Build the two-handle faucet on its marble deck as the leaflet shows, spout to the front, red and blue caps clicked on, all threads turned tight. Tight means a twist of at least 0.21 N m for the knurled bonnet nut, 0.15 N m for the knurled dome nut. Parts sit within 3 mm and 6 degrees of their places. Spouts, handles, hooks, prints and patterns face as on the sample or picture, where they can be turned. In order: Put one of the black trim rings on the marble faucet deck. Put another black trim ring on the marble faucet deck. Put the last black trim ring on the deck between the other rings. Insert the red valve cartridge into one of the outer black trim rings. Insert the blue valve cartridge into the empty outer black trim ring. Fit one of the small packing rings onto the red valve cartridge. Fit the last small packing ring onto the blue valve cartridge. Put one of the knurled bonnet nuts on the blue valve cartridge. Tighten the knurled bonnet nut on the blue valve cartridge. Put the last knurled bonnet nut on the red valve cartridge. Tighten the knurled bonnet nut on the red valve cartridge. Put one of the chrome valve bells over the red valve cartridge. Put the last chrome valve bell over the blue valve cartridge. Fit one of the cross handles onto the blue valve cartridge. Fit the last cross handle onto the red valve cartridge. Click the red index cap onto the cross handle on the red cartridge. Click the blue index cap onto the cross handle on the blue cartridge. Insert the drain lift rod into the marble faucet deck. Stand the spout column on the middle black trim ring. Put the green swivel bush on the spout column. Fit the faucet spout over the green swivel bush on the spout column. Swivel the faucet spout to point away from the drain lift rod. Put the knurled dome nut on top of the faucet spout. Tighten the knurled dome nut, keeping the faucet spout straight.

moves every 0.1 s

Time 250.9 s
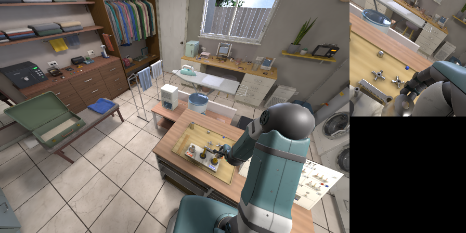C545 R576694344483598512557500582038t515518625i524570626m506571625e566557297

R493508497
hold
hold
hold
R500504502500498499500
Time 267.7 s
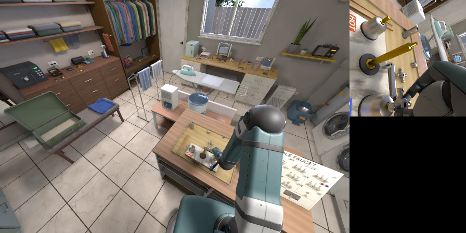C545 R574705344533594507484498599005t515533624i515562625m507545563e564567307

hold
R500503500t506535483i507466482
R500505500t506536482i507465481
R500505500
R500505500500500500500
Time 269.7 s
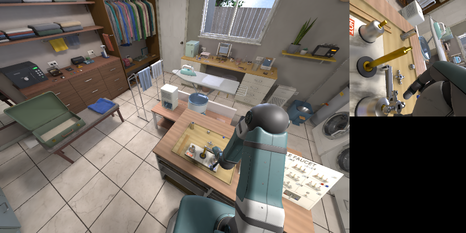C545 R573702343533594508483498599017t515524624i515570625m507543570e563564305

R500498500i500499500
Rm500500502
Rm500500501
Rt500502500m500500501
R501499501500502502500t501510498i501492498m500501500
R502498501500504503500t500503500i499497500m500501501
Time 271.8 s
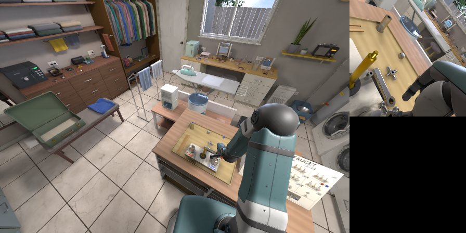C545 R575700348506600500520499598012t515528625i516566626m506544574e565561302

R503500503500506504500
R503500503500506504500
R502500502500505503500
R500500501
hold
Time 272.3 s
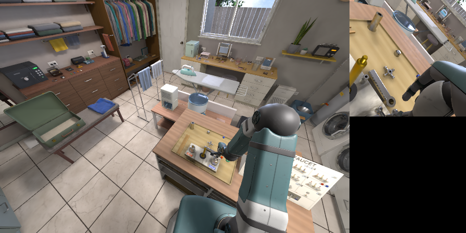C545 R576700349500600500529500596012t515528625i516566626m506544574e565561302

R500500500500500500500
hold
R500501500
R500504499
R499507499
R499509499
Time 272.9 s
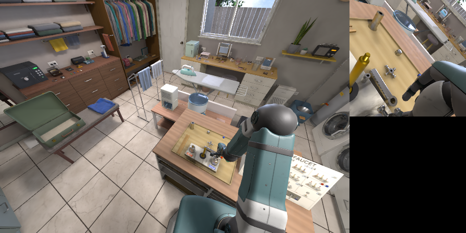C545 R576702349500600500529500596012t515528625i516566626m506544574e566562303

R499511498
R499511498
R499513498t501497501
Rt501495501
R499512499t502493502
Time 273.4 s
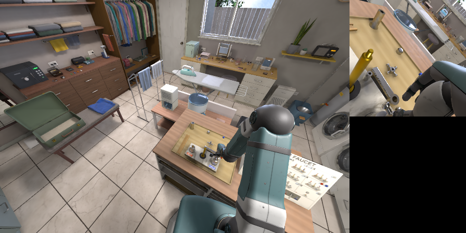C545 R576703349500600499529501596007t514533623i516566626m506544574e566564305

Rt502491502
Rt502490503
Rt503490503
R498514498t503489503
R497516496t503488503
R496518495t504487503
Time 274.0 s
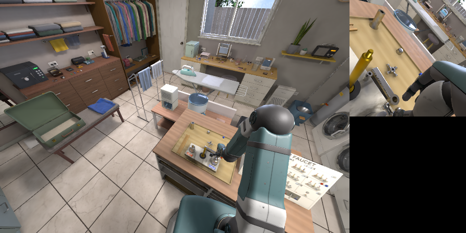C545 R576703349500600500529500596007t514533623i516566626m506544574e566564305

R496519495t504485503
R496520496t505483503
Rt505481504
Rt506480504
Rt506479504
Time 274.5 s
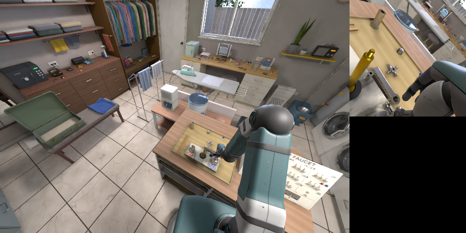C545 R575704349500600499529501596006t513534623i516566626m506544574e566564305

Rt507477504
Rt507476504
Rt507475504
Rt508474504
Rt508473503
R495519495500499500500t509472503
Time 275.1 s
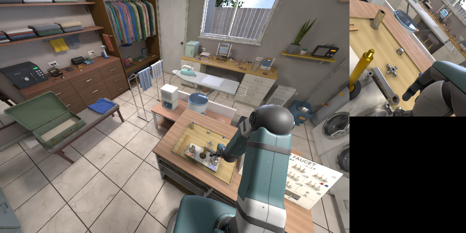C545 R576703349500600500529500596008t514532623i516566626m506544574e566564305

R493519494t509472503
R492519493t509471503
Rt510470503
Rt512468503
hold
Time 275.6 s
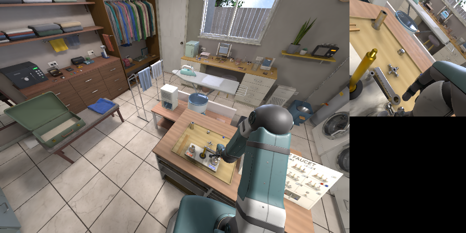C545 R575704349501600500527500596008t512531623i516566626m506544574e565564305

Rt514467502
R494519493t515467502
R492520493500500501500t516466502
R491520493t517466501
Rt517465501
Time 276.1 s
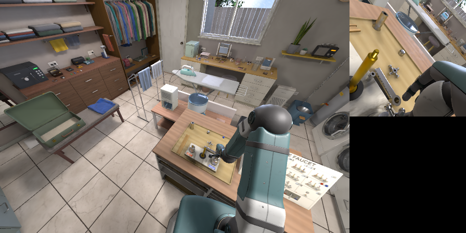C545 R574704349501600500526499596009t511531623i516566626m506544574e565565305

Rt518465501
Rt519465501
hold
R492519493
R491519492499500501500t519466502
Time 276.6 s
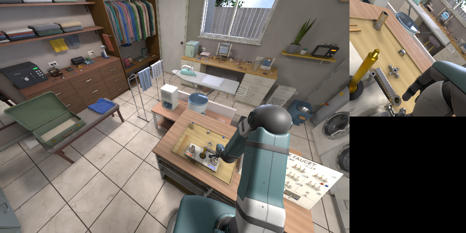C545 R574704349501600500526500597010t511530622i516566626m506544574e565565305

R490519492t520466502
hold
Rt520467502
Rt520468502
Rt521468502
R492519493
R491520494500501501500t521469503
hold
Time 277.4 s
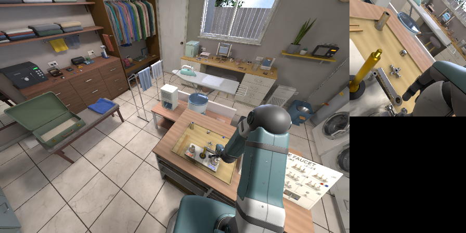C545 R573704349501600500525500597010t510530622i516566626m506544574e565565306

R491520494500501502500t522470503
hold
hold
R491520494
R490520495
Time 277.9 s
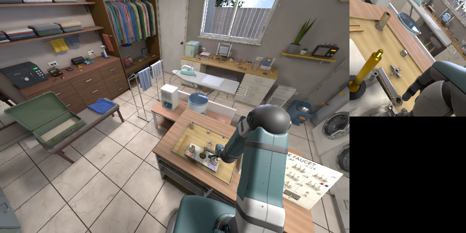C545 R573704349501600500525500597009t510531623i516566626m506544574e565565306

hold
hold
Rt523470501
hold
R492517495
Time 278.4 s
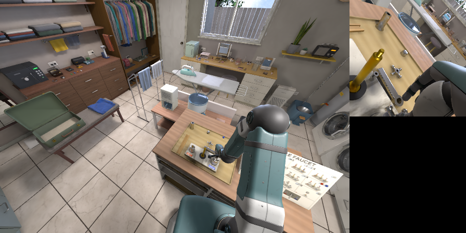C545 R573705349501600500525500597010t509530623i516566626m506544574e564566306

R495512497
R498507499500502501500t523471502
R498500499
R497495497t521476501
R497495498501502501500t516486499
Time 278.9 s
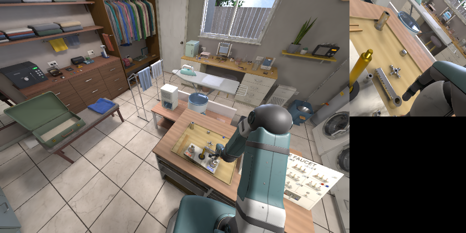C545 R573703348501600499526501597034t527506626i516566626m506544574e564564304

Rt498510501
Rt485522500
Rt484522500
hold
Rt496507499
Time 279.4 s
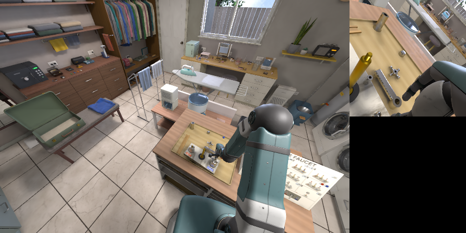C545 R573703348500600500527500596016t517524625i516566626m506544574e565563304

R500501499500499499500t498501499i499502500
R499501498500498498500t499500499
R498500497500496498500
R498500496500495497500
R498501496500495496500
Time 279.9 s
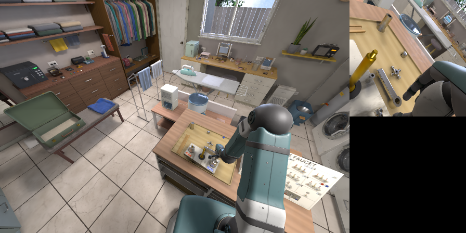C545 R573703347504600500522499598015t515526624i515568626m506544574e564563304

R498501496499495496500
R498501496499495497500
R497500496500495497500
R497500496500495496500
R498501497500495496500
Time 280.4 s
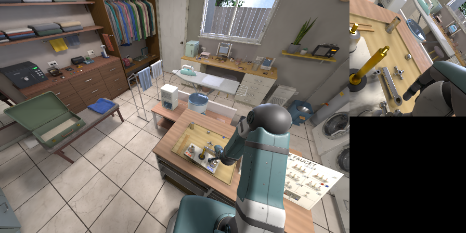C545 R572703345511599500512499599015t515526624i515568626m506544574e563563304

R498501496499495496500
R498501496499495496500
R498500496500495496500
R498500496500495496500
R498500496500495496500
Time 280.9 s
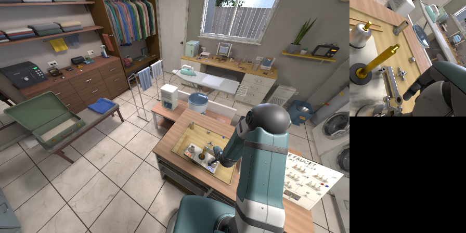C545 R571703343518598501502499600015t515526624i515568626m506544574e563563304

R497501496499495496500
R497501496499495497500
R497500496500495496500
R498500496500495496500
R498501497500495497500
